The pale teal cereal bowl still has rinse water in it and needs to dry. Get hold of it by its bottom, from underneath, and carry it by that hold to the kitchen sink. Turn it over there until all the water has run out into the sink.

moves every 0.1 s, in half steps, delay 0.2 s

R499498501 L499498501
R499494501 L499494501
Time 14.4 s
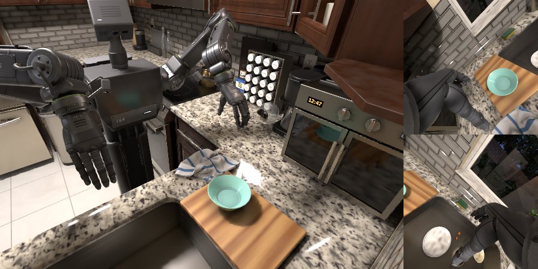C535 R446577333500600500560500420081t513490603i518589604m503590605r489590602l476588586e357538366 L520588402500600500439500579080t513510603i518411604m503410605r489410602l476412586e516531495

R499480501e503482500 L499480501e500482497
R499462504e503464500 L497462503e501464499
R499442504e503448500 L499444504e500448500
R497436503e503444500 L499436504e500444500
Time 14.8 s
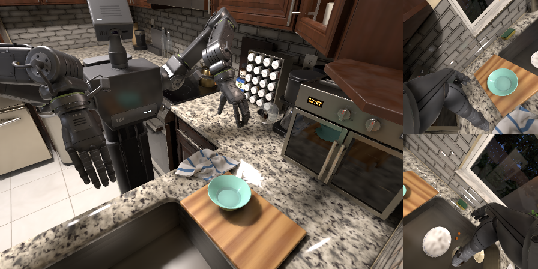C535 R446574332500600500560500420081t513490603i518589604m503590605r489590602l476588586e357535366 L520586402500600500439500579080t513510603i518411604m503410605r489410602l476412586e516529495

R499436501e503444500 L500438503e499444499
R499442501e503446500 L499442501e500446497
R499450501e501448499 L499450501e501448496
R499464501e501456496 L499464501e503454494
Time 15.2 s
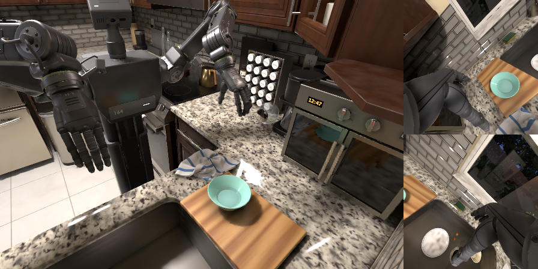C535 R446565333500600500560500420081t513490603i518589604m503590605r489590602l476588586e357528366 L520576402500600500439500579080t513510603i518411604m503410605r489410602l476412586e516522496

hold
hold
hold
hold
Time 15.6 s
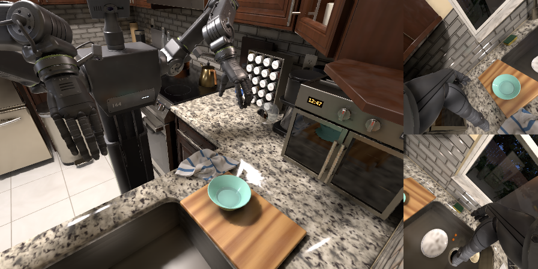C535 R446559332500600500560500420081t513490603i518589604m503590605r489590602l476588586e357521366 L520571402500600500439500579080t513510603i518411604m503410605r489410602l476412586e516514495

hold
Rt500499500i500501500
Rt500495498i500506497m500503498r500501499
Rt500488494i500513493m500510495r500507496l500503498
Rt499484490i500519488m500515491r500513493l499510493
Rt499484488i500518487m500515490r500514491l499512490
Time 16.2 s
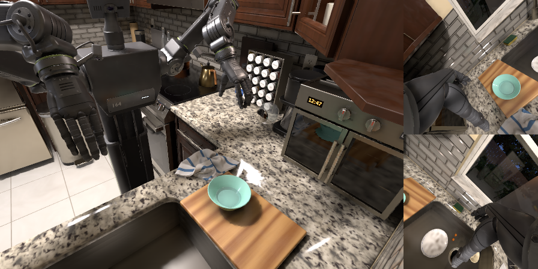C535 R446559332500600500560500420081t512487602i518591604m503591604r489590602l476588586e357520366 L520571402500600500439500579080t513510603i518411604m503410605r489410602l476412586e516514495

Rm500510492r500514490l499513488
Rm500507494
Rr500506495l499505495
Rt501499499l499504495
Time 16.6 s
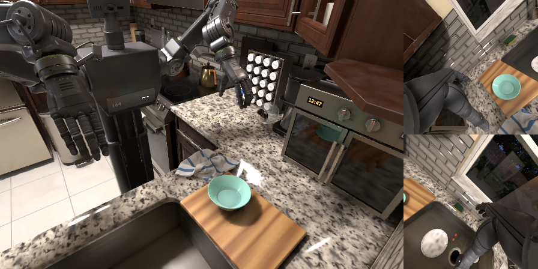C535 R446559332500600500560500420081t511469590i518609591m503608593r489608590l475602574e357520366 L520571402500600500439500579080t513510603i518411604m503410605r489410602l476412586e516514495

R496500504m500501499 L500500506t500495501i500505501m500505500r500505500l500503502
R494504506501500499500 L504506516499502499500t500490501i500510501m500511500r500511500l500508504
R486508509506500497500 L510518532497504500500t500489501i500512501m500512500r500512500l500509504
R477514514510502496500 L520532554494508500500t500487500i500512500m500512500r500512500l501509504
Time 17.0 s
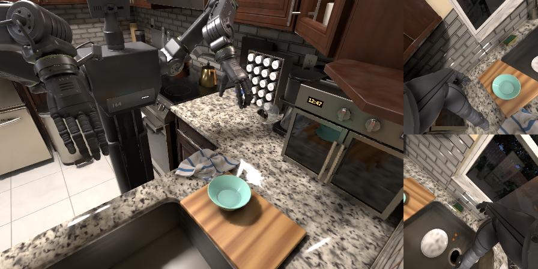C535 R446560333500600500560500420081t512469589i518610590m503610591r489611588l474606569e357521366 L520571403500600500439500580077t513506604i518416605m503415605r490415602l476415588e516514496

R466522520514502494500 L529548576493510499500t500489500i500511500m500511500r500511500l500507502
R459528527517504491500 L537562593490514499500t500491500i500504500m500503500r500506500l500506502
R452534531520504491500 L539570600490516499500t500498500m500501500r500501500
R451536533523504491500 L540572596489518500500t500497500i500501500m500501500r500502500l500503500
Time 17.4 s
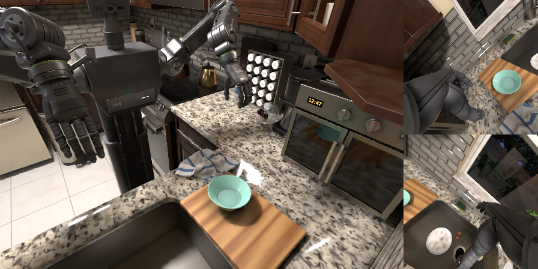C535 R441563335504600507560504420081t512469589i518610590m503611591r489611588l474606569e351524365 L525579413500600496444504583050t513492605i518430606m503429605r490429602l477426592e521524510

R451536533523502491500 L537570588490518499500t501484498i500509499m500506499
R453534530523502491500 L530566569490520499500t500499500i500501500m500502500r500502500l500501500e513798558
R456532527523502491500 L523562554490520499500i500500499m500502500r500501500e489792520
R459532527524504493500 L521560547490520499500i500497500e460730506
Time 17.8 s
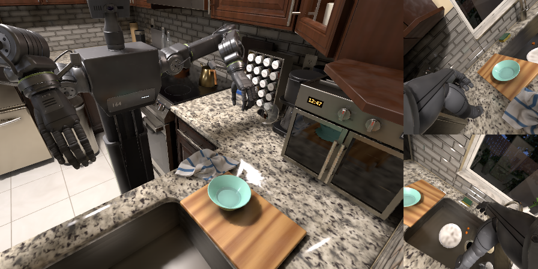C535 R434569341510598519559510420081t512469589i518610590m503611591r489611588l474606569e341532365 L532590428500599488453510588037t513482604i518434605m503431605r490430602l477429592e526562528

R453534530527504490500 L526564545490520499500l500501500e439652521
R444540540532506487500 L528572545486524497500e428612530
R438544551540506486500 L530578535482528496500
R439546555544506484500 L526576514479532496500
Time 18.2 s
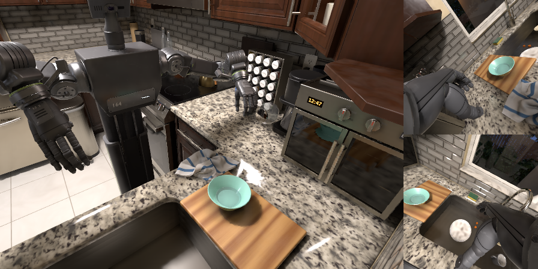C535 R428574346515594531558517420081t512469589i518610590m503611591r489611588l474606569e335539366 L536599434498598482463516591046t513490605i518431605m503431605r490431602l477429592e521591529

R445544555547504484500 L521570490477534497500
R454542553547504484500 L513562465477534497500
R461538551548504486500 L507554445477534497500
R465534550548504486500 L500546429476534496500
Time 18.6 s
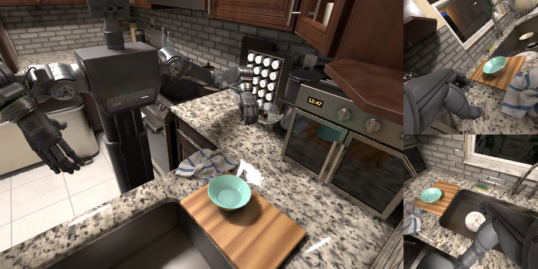C535 R418582357527579555557533425081t512469589i518610590m503611591r489611588l474606569e322560371 L540613434494595469483530594046t513490605i518431605m503432605r490431602l477429592e510606531

R471528550547504487500 L494540418475534497500
R478524548545504486500 L490536411475536497500
R485520547547502487500e483558531 L485532407476536499500
R492516545548502486500e485544530 L483528404476536499500
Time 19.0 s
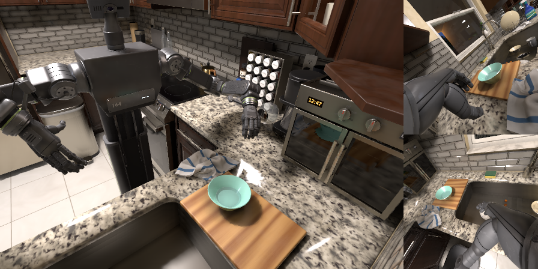C535 R413587366535559573559547434081t512469589i518610590m503611591r489611588l474606569e317576376 L539621420488590458503543590046t513490605i518431605m503432605r490431602l477429592e513612522

R499512541548502486500e489536526 L481526405475534497500
R504508538548502486500 L480526410475534497500
R510502535545502486500 L480526421476534496500
R514500531542502488500 L481526436477532497500
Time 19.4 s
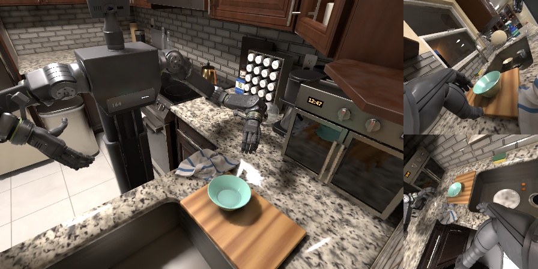C535 R413589373540533585563558448081t512469589i518610590m503611591r489611588l474606569e315583381 L536626404478583449521555581046t513490605i518431605m503432605r490431602l477429592e514619505

R514498525535502490500 L486522455480528497500
R513498518527500493500 L490516473487520499500
R509498514517500494500 L494510486490512499500
L496504496
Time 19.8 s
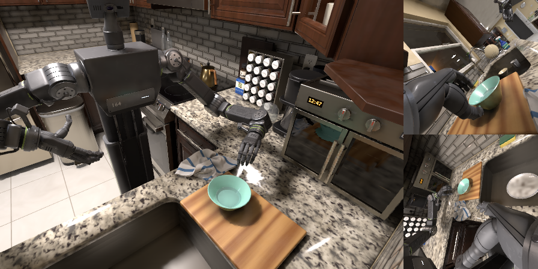C535 R415588377542513590566563460081t512469589i518610590m503611591r489611588l474606569e315585382 L533629395471578444534563570046t513490605i518431605m503432605r490431602l477429592e514622494

hold
L499498501500500500500
hold
hold
hold
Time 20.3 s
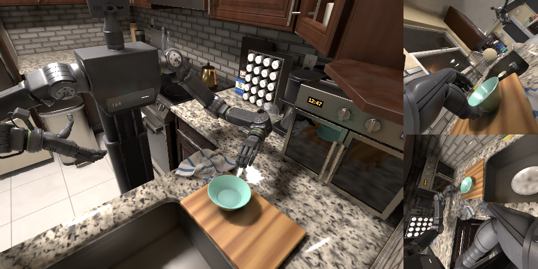C535 R416588378542507590567564463081t512469589i518610590m503611591r489611588l474606569e316585382 L532630394469576443537565567046t513490605i518431605m503432605r490431602l477429592e513623491

hold
L499498504
R499498504 L500498506
hold
R499498504
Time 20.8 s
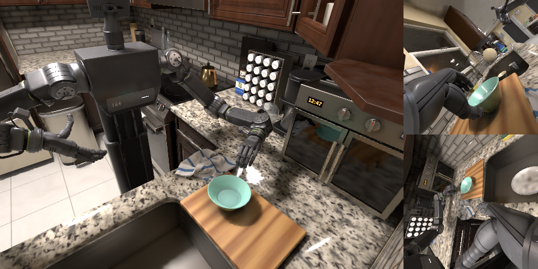C535 R416588378542507590567564463081t512469589i518610590m503611591r489611588l474606569e316585382 L532630394469576443537565567046t513490605i518431605m503432605r490431602l477429592e513623491

hold
hold
L497506497
L494514492
L490526482
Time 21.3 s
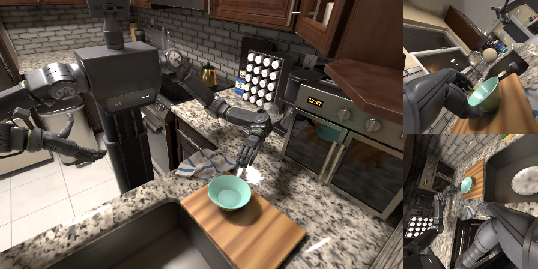C535 R416588379542507590567564463081t512469589i518610590m503611591r489611588l474606569e315586382 L533630394469576443537565567046t513490605i518431605m503432605r490431602l477429592e513623491

L487534476
L484538473
L483540472t500497500i500503500m500503500r500503500l500502500
L484536473t500495500i500505500m500505500r500505500l500504500
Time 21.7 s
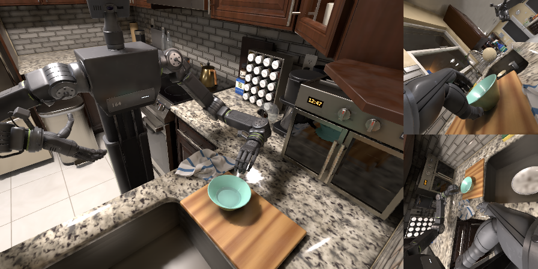C535 R416588379542507590567564463081t512469589i518610590m503611591r489611588l474605569e315586382 L531636390469576443537565567046t513490605i518431605m503432605r490431602l477429592e511625488

L487532476i500505500m500505500r500505500l500504500
L489524483t500495500i500505500m500505500r500505500l500504500
L493518490t500496500i500505500m500504500r500505500l500504500
Lt500499500i500501500m500501500l500504500
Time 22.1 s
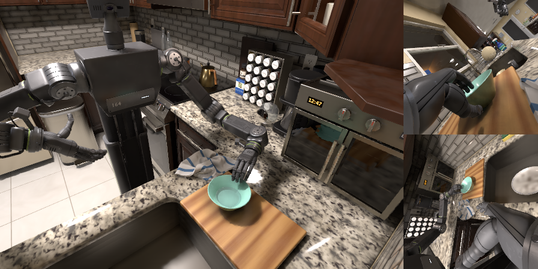C535 R416588379542507590567564463081t512469589i518610590m503611591r489611588l474605570e315586382 L528641386468576443537565567037t513486605i518436605m503436605r490435602l477433592e510626484

Lt500490498i500505499m500503499
Lt500498500i500501500m500501500
Lt500494499i500503500m500502500r500505500l500505500
Lt501484495i500509498m500505499r500506500l500506500
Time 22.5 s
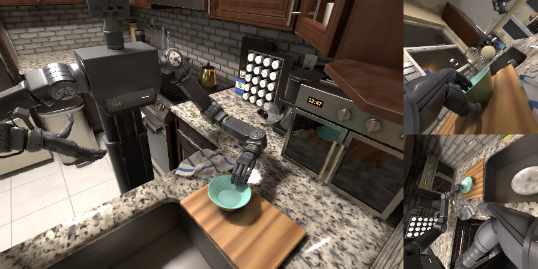C535 R416588379542507590567564463081t512469589i518610590m503611591r489611588l474605570e315586382 L528643385469576443537565567027t513479604i518440605m503440605r490440602l477438592e509627483

Lt500497500i500503500m500504500r500504500l500504500
Lt500500502i500503501m500504501r500505500l501500500
Lt499505503i500501502m500503501r500505500
Lt500500501i500503500m500504500r500505500
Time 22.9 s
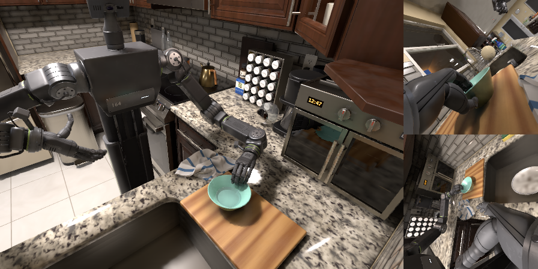C535 R416588378542507590567564463081t512469589i518610590m503611591r489611588l474605570e315586382 L528643385469576443537565567013t513471602i518446604m503444605r490445602l477441592e509627483

Lt500495500i500506500m500505500r500500499
Li500506500m500505500r500500499l499500500
Lt500495500i500505500m500505500
Lt500495500i500506500m500505500
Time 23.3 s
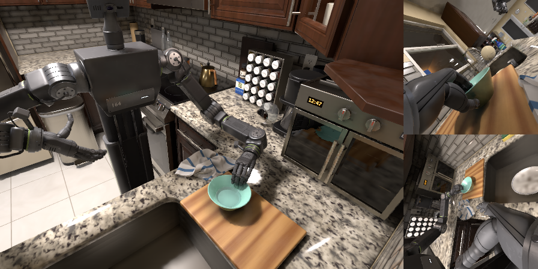C535 R416588379542507590567564463081t512469589i518610590m503611591r489611588l474605570e315586382 L528643385469576443537565567008t513471605i518450606m503449605r489446602l477441592e509627483

Lt500495500i500501500m500501500
Lt500495500
Lt501490496i499509497m500504498r500501500l500501500
Lt503477488i499518493m500509496r500503499l500502500
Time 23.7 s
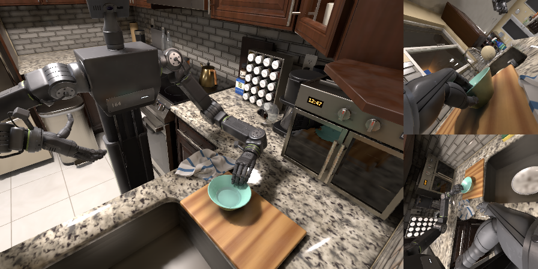C535 R416588378542507590567564463081t512469589i518610590m503611591r489611588l474605570e315586382 L528643385469576443537565567003t513468605i518452606m503451606r489446602l477441592e509627483

L499498501t503474486i499519492m500511495r500504499
L499492501t503474485i497519491r500504499
R501498507504500499500 L500484503t502470482i495520490l500503499
R506498508508500497500 L500466503497498500500t504469481i499520490m502510495r501504499
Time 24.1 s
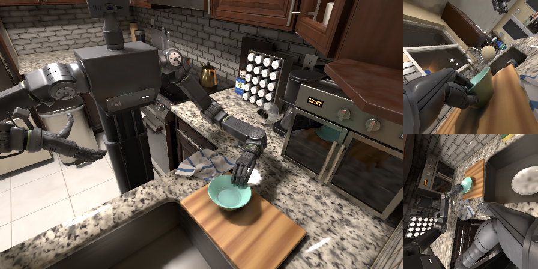C535 R416588378542507590567564463081t512469589i518610590m503611591r489611588l474605570e315586382 L528643385469576443537565567000t514466604i519454606m503453605r489448602l477442592e509627483

R510496510514500497500 L500446503494498500500t503470482
R516496513520500494500 L499424504493496501500t502476487i499517492m501508496
R521494515524500493500 L497406503490494501500t501474486i499519491
R528492517530500490500 L497388503489494503500t501473485i499520490
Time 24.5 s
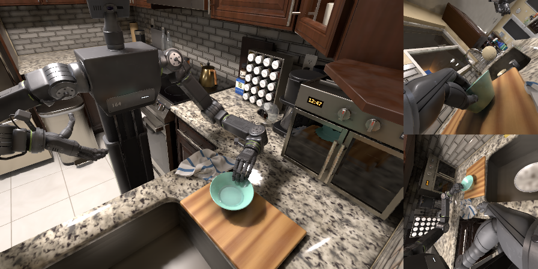C535 R418587380542500591569565468081t512469589i518610590m503611591r489611588l474605570e316585381 L528635385469575442536566566000t514465604i517453606m504454605r490450602l477444591e510626484

R535488515534500491500 L496378504487492501500t502469482i498522489m501509496
R541486513538500490500e520470463 L496372504486490503500t503466479i498524488m501510495r500503499
R547486510538502490500e531496463 L494370503486490503500
R552484507540502489500e539550472 L493370501486488503500l501501500
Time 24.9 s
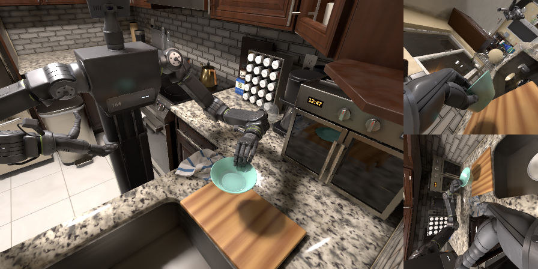C535 R423585382541484590572566479081t512469589i518610590m503611591r489611588l474605570e317582378 L528619385472572437533569564000t515466604i518453606m504454605r490450602l477444591e512624486

R558482507541500487500e556598480 L490370501484488501500t502467479r500503499
R569480507544498487500e576632486 L490372501486486500500
R578478507545496486500e596642494 L487374501489486500500
R588474502547496487500e613642502 L486378500493486501500
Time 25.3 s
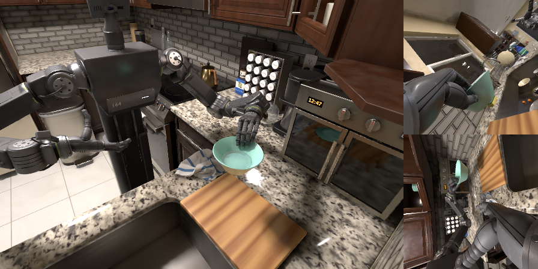C535 R433581382539457582578563496081t512469589i518610590m503611591r489611588l474605570e326593373 L527594384476567429527574561000t514465604i517453606m503454605r490450602l477445591e518619486

R593472500548496486500e622622505 L484380499494488503500
R600470495547496484500e629600504 L484386499496488501500
R606470492547496484500e636588511 L483392497497486500500
R610470488545496486500e647578519 L483400497497484500500
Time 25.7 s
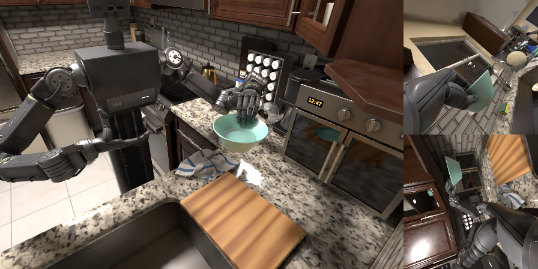C535 R446577381532436570582556513081t512469589i518610590m503611591r489611588l474605570e341611372 L525577383481565427523576561000t514465604i517453606m503454605r490450602l478445591e522614484

R616472485545496486500e650564525 L480406497497484500500
R619472482545496486500e653548528 L479416499497484500500t501467480
R623472481545496486500e657538540 L477424497497484500500
R623472478542496486500e657524546 L477432494497484500500
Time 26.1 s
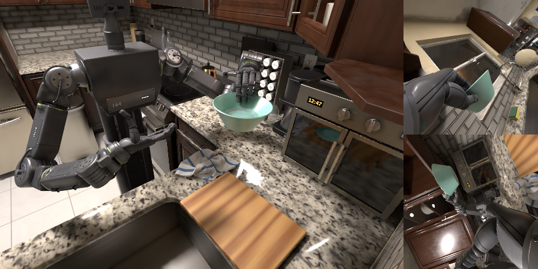C535 R465572378523417552586542528081t512469589i518610590m503611591r489611588l474605570e364624374 L523560382488565425517576563000t514465604i517453606m503454605r490450602l478445591e527605480

R623474478542496486500e654508546 L477438494497484500500
R622476477540496486500 L477446494497486500500
R622478477538496487500 L476452496497486500500
R620478475538494487500e630454525 L476460496497486500500
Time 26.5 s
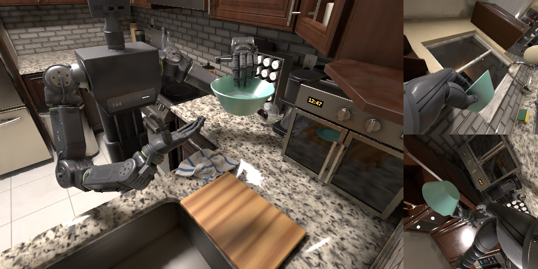C535 R485567372513406530589525539081t512469589i518610590m503611591r489611588l474605570e390629381 L520549381495565424511576564000t514465604i517453606m503454605r490450602l478445591e530598474

R616480477535494487500e617438509 L476466496499486499500
R603484478530496490500e600430498 L477472494499488499500
R585486480524498493500e585432500 L480478494497490500500t500467480i499524487m501509495
R561490484518500496500e564444504 L484484496497492500500
